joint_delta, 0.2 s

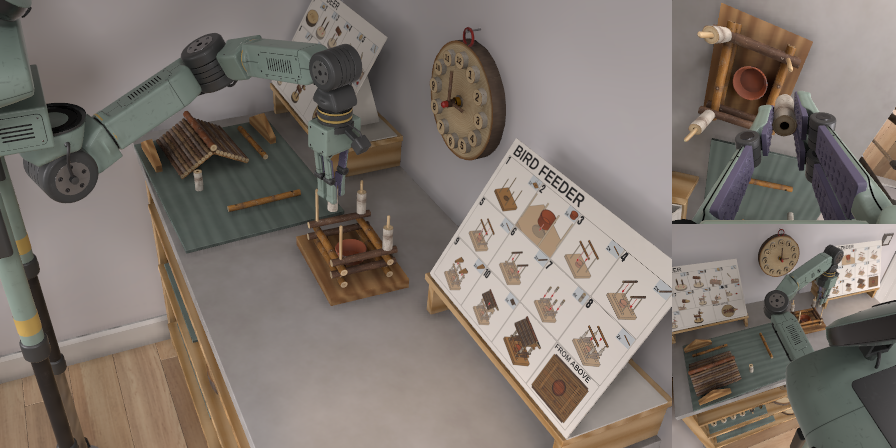R joints -18 111 78 84 69 104 0, 696 -247 227, -1 1 -100, -95 -31 0, 18. Torso joints 604. Base. Camera 233 -1357 982, 32 76 -57, 92 -38 1

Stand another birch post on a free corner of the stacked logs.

R538492510474514492538492 B500500500
